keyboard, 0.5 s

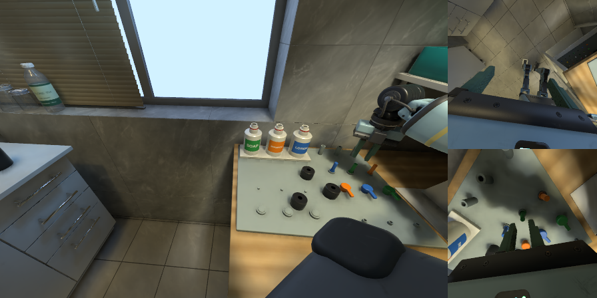R 495 356 442, 0 100 0, 82 0 -58, 25. L -321 105 -25, 0 100 0, 84 0 54, 110. Base. Head -33 36. Camera 456, 0 59 80, 100 0 0

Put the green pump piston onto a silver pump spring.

R> f28 s1 i1
